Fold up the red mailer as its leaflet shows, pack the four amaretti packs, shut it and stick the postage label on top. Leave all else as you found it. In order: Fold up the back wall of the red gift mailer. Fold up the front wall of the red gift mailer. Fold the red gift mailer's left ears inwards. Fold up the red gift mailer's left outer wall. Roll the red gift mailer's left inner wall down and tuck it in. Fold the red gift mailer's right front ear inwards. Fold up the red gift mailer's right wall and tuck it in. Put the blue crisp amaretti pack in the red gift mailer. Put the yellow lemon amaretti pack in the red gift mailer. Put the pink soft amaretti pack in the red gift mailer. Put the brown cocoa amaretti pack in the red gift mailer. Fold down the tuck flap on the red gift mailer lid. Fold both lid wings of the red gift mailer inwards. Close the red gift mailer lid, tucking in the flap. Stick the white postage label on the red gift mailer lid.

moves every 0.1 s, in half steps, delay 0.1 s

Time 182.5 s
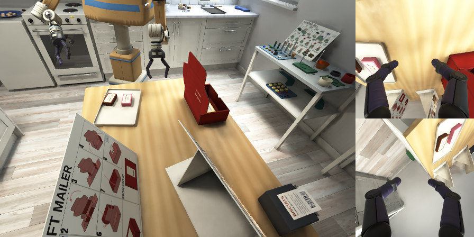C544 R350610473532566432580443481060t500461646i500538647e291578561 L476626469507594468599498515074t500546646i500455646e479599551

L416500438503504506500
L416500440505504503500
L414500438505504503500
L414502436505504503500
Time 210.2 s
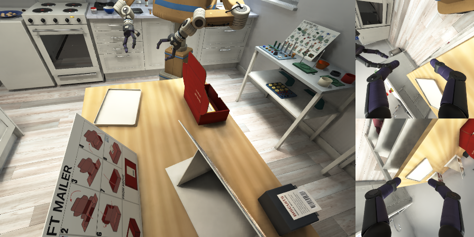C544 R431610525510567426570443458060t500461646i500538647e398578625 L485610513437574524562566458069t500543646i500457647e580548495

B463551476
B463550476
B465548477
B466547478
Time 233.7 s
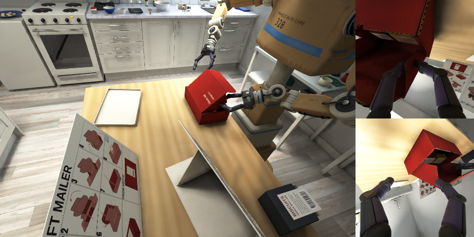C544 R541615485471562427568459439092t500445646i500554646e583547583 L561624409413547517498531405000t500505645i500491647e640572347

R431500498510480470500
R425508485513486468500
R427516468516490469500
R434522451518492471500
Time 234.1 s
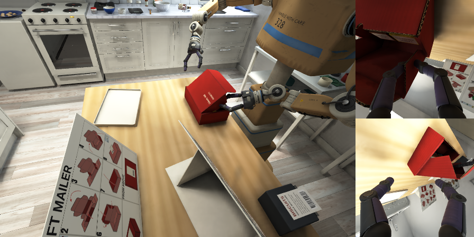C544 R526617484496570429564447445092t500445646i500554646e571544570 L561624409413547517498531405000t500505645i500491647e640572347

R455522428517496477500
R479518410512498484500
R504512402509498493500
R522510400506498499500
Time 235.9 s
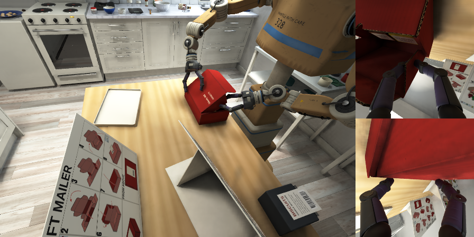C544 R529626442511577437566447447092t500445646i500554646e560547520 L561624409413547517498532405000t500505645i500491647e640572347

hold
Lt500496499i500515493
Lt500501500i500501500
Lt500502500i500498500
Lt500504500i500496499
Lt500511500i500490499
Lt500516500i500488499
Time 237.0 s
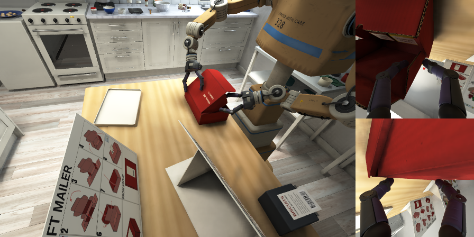C544 R528626442511577437566447447093t500445646i500554646e560547520 L561624409413547518498532405029t500524645i500479647e640572347

hold
Ri500500501
L513498504
L531498507e506506501
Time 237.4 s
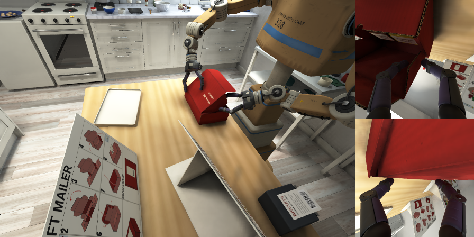C544 R528626442511577437566447447093t500445646i500554647e560547520 L561624409413547518498532405027t500522646i500479647e640572347

L546496509e514510502
L550496509e521514505
L547498501
L539498488
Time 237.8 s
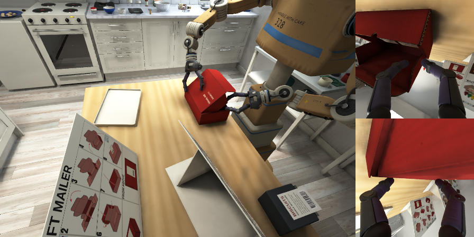C544 R528626442511577437566446447092t500445646i500554647e560547520 L571624410414547518498532405027t500522646i500479647e643574347

L533498475
Ri500500499 L532498467
R504498501 L532486473505502495500
Ri500499499 L535468491518506487500
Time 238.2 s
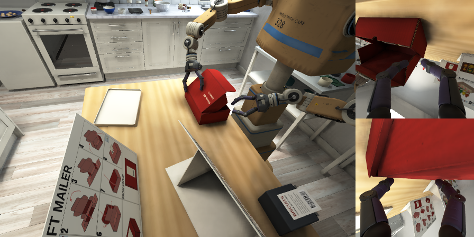C544 R528626442511577437566446447093t500445646i500555647e560547520 L578624405414547518498532405027t500522646i500479647e649573343

R504498501500498502500i500499500 L535458507526510482500
L534454513527512480500
R505498503 L531454520527510480500
L527452532529508478500e493434469
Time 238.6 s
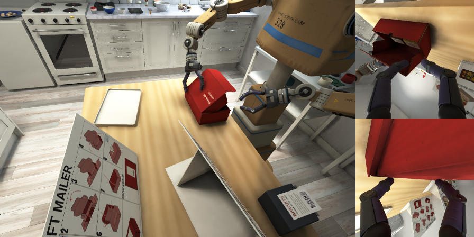C544 R529626442511577437566447447092t500445646i500554646e560547520 L585616405422554532498549413027t500522646i500479647e654561333

R505498503500498502500 L515450550527506476500e465446485
L502452570525502476500e434462502
L490454584523498476500
R503500504i500499501 L481458594519496479500
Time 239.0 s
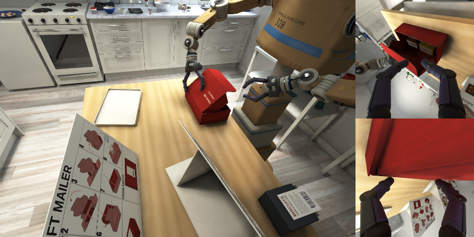C544 R529626442512577437567447448093t500445646i500555646e560547520 L587606418432558545506565425027t500522646i500479647e648551330

R503500504500498502500 L474464595514496484500
L468470596508498487500
L464476596507498491500e355406610
R507498503i500497500 L461482591e387414622
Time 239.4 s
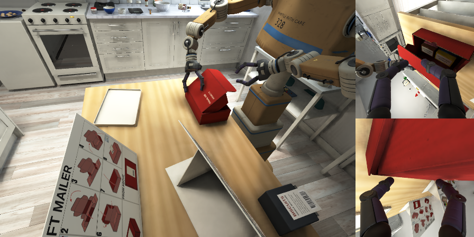C544 R529626442512577437567447448094t500445646i500556647e560547520 L580599438438561549515571431027t500522646i500479647e619542343

R506498501500498502500 L461484591501498496500e413430624
L459486591e439450618
Ri500497501 L468490571e464470588
R506498501500500502500i500497501 L487494534
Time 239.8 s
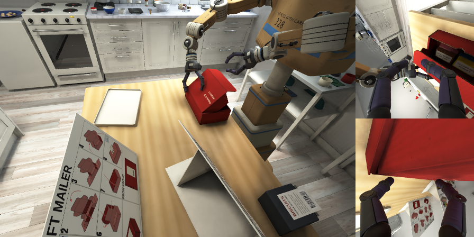C544 R529626442512577437568447449093t500445646i500555646e560547519 L571596458438561549517572432027t500522646i500479647e599527370

R506498501
hold
hold
Ri500497500
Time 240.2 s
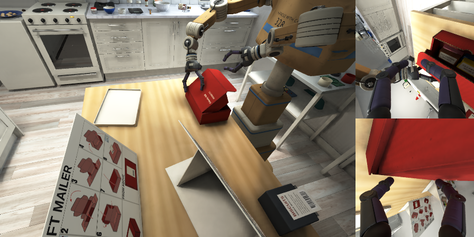C544 R529626442512576437568447449093t500445646i500555647e560547520 L570596460438561549517572432027t500522646i500479647e597526375

hold
L504496499
hold
Ri500496500 L504496499
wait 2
R506498501 L483504494
R508498503 L466512491
R511498504500500500500i500497501 L462520489
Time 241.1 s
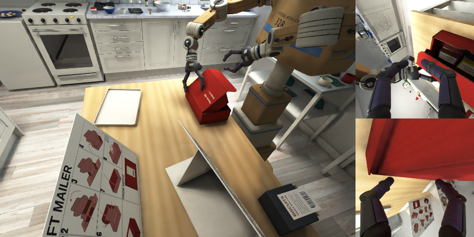C544 R529626442512577437568447449092t500445646i500554646e560547520 L568596459438562549517571432027t500522646i500479647e598526374

R510498502i500498501 L471526492
R508498503 L493538497
R508500501 L517544504e503540508
R508500501500498502500i500501500 L517542504e501532508
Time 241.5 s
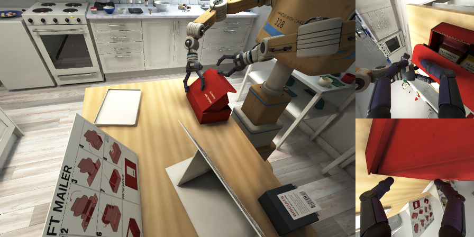C544 R530626443512576437567447449090t500445646i500552647e560548522 L562603458439562549518571432025t500521646i500479647e599532371

R506498501501496504500i500502500 L508534501
R504498499499496504500i500503499 L500528500t500503501
R504500499498496502500 L498526498t500504501
R504500499500496502500 L495524497t500505501
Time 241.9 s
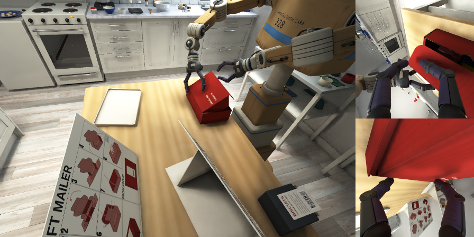C544 R531627443512577437570448450091t500445646i500553647e560548522 L564611458438562549517571432024t500519645i500479647e599538372

R506500499501496504500 L493522497e508526497
L492522497t500506501e509530495
R506500501498498502500 L489520496e509528495
R506500501499496504500 L489520494
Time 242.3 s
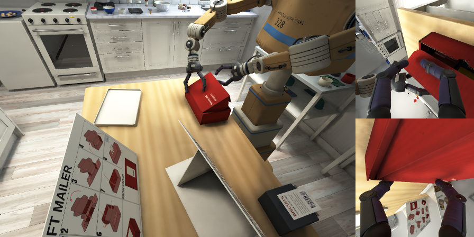C544 R531628443512577437572450452093t500445646i500554646e560548522 L563616458439562549517571432025t500520645i500479647e601544372

R506500501 L489516494t500505502
R506500501 L493508497
Ri500500501
L498498498
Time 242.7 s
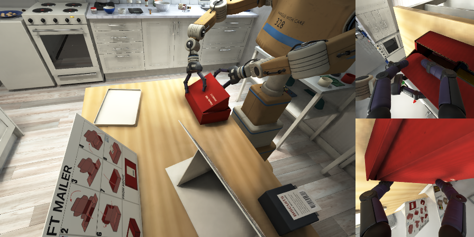C544 R531628443512576437574450454093t500445646i500555646e560549523 L561620457439562549518572432027t500523646i500479647e602547372

hold
hold
R504500499501494504500 L500502500500498502500
R504502499501490506500 L500510502500496502500t500502500
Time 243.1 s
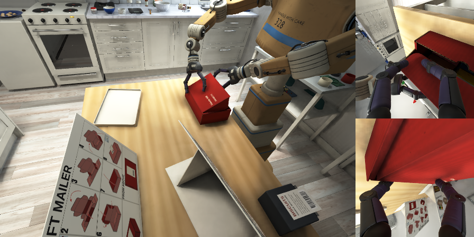C544 R531628443512576436574450454093t500445646i500554647e560549523 L560620457439562549518572432028t500523646i500479647e602547372

R506504499499490506500i500499500 L503514504
R508506499499490508500 L507512503t500501500
R508508499499490508500 L511508504
R508508501499492508500 L513506504t500499500e506514499
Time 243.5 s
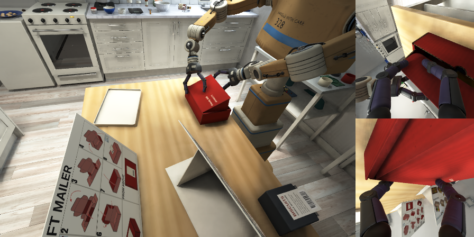C544 R532629442513576437578453459093t500445646i500555647e561549521 L561623458438561548518572433029t500524646i500479647e602550373

R510510501501492508500 L515500504e507516495
R510510501501492508500 L517494504t500497500e507514495
R510508501501492506500i500498500 L519492505e506508497
R508508501501494504500 L517490506500500500500t500498500
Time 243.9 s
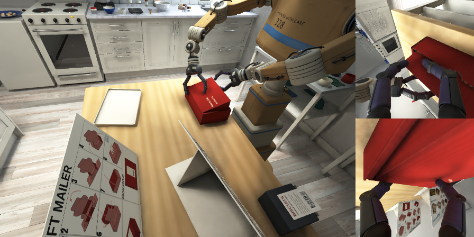C544 R532631442512576437582457464093t500445646i500555647e561549521 L564624459438561548518572433029t500524647i500479647e604553372

R506506501501496504500 L513494504
hold
hold
hold
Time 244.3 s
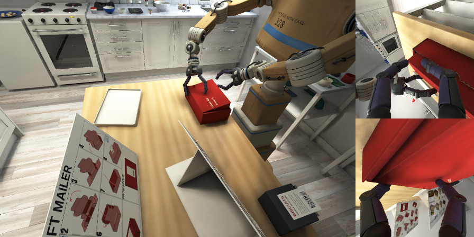C544 R532632442513576437584458466093t500445646i500555646e561550520 L566623459438561548519572433027t500522647i500479647e604553372

Ri500497501 L508494489498502500500
R507502503501498504500 L513492478496504501500
R507504503 L516492473496506501500
R506504501501496504500 L516492473496504501500e510494470
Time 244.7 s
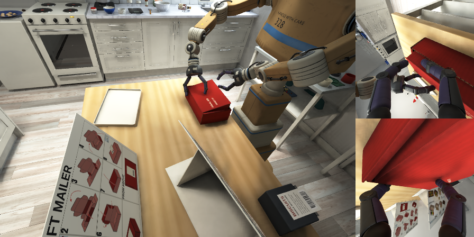C544 R533632442513576437585458467093t500445646i500555647e561550520 L568622456438562548517570431027t500522647i500479647e604552370

R506504501 L516492473496504501500e517504465
L515492476496506501500e515500467
R507502503501498504500 L514492474496506501500e512490472
R507502503501496504500 L514492474496506501500
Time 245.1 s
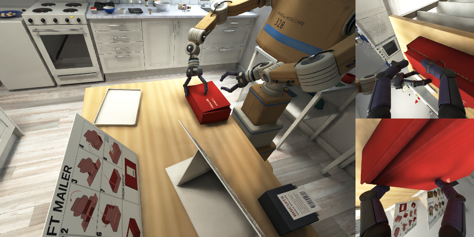C544 R533633442513576437585459468092t500445646i500554647e561550520 L571621451440564549514568428027t500522647i500479647e607552363

R507504503501496504500 L515492476496504501500e516496471
R504504501 L515492476496504501500e521504467
R504504501501498504500 L516492473496506501500
R504502501i500498500 L515490476496506503500
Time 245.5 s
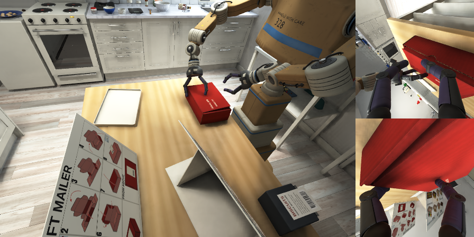C544 R533633442513576437587460470092t500445646i500554647e561551520 L573620445442565549511566426027t500522647i500479647e611551357

R504502501500498502500 L515490476496504503500
R504504501500498502500 L514492474496504501500
R504504501501498504500i500499500 L514492474496506501500
R504502501501498504500 L515492476496506501500e521492475
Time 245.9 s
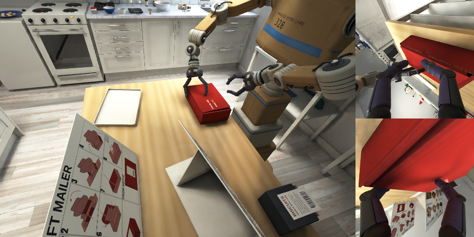C544 R533634442513576437587461471092t500445646i500554647e562551520 L576618439443566549508564424027t500522647i500479647e614549351

R502504502501498504500 L517492475496504501500e528498470
L517492475496504501500e526496472
R504504501 L515492476496506501500e519488477
R504504501500498502500i500498501 L514492474496506501500e517482477
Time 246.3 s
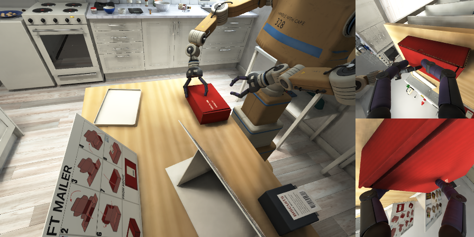C544 R533635442513576437588462472093t500445646i500554646e562551519 L579617433444567549505562422027t500522647i500479647e620548345

R504504501 L514492474498504500500
R504504501 L515492476498504500500
L515492476496506501500
R504504501 L515492476496506501500
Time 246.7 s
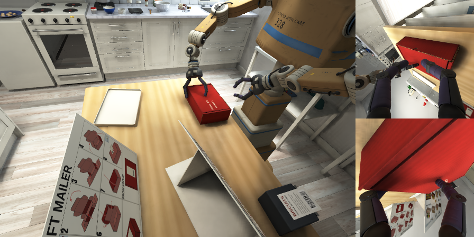C544 R533635441514576437588461473093t500445646i500555647e562552518 L582616428446568550502560420027t500522647i500479647e624545340

R504504501 L515492476496506501500e533496477
R504504501i500497501 L515492476496506501500
R504506501 L517492475496506501500
L513492476496504501500
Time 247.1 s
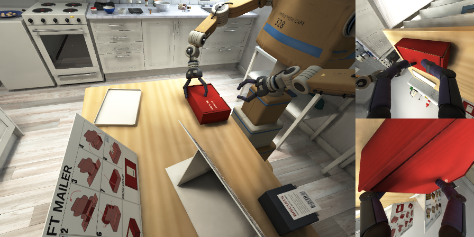C544 R533636441514576436588461473094t500445646i500555647e562552518 L585614422448569550498558418027t500522647i500479647e631543335

L508496487498502500500
R504500501503500504500i500496501
R496474503 L502498502
R487444506i500496500
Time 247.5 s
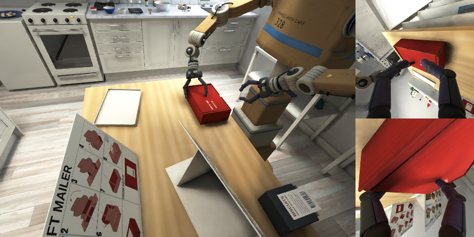C544 R533635442514576437588461473093t500445646i500555647e563552518 L586614419449570550496557418027t500522647i500479647e634541333

R483424519i500499500e478446531 L502496502
R487424532i500502499
R486426541
R488434540
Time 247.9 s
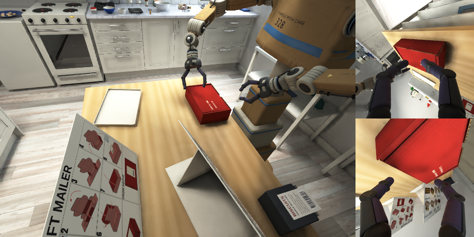C544 R529621446512577437589463472091t500445646i500553647e558542525 L586614419449570550496557418027t500522647i500479647e634541333

R494460525i500501500
R499486510
hold
hold
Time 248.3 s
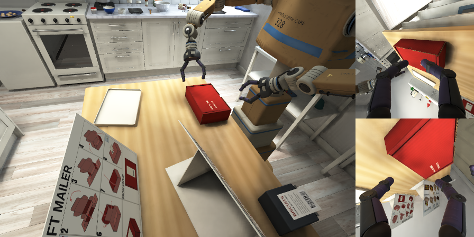C544 R528614450513577437589463473093t500445646i500554646e557537531 L586614419449570550496557418027t500522647i500479647e634541333

hold
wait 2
L501498504
hold
hold
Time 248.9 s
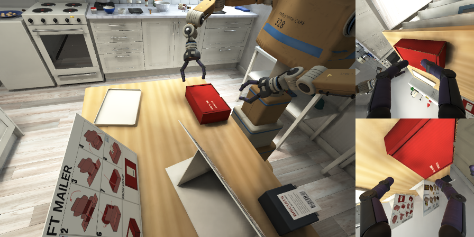C544 R528614450513577437589463473093t500445646i500554647e557537531 L586614420449570550496557418027t500522647i500479647e634541333

hold
B498501505
B491502518
B482503535
B475504549
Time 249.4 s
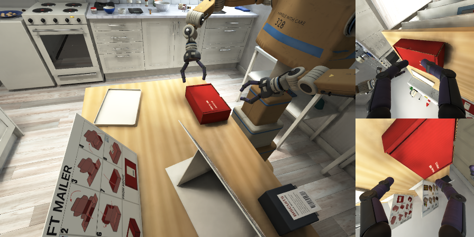C544 R529614447515577437589462475093t500445646i500554647e557537529 L588614418448570549498557418027t500522647i500479647e639541332

B470505559
B469506560
B471505556
L498498500 B478504543
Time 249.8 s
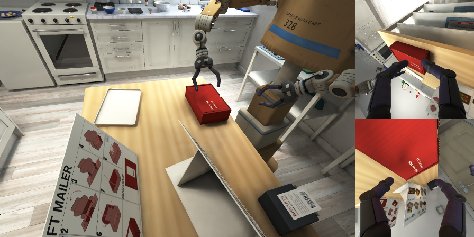C544 R547614429524577441592463490093t500445646i500554647e560537514 L610614410440569540512557419027t500522647i500479647e673541334

B487503527
R496500503
hold
hold
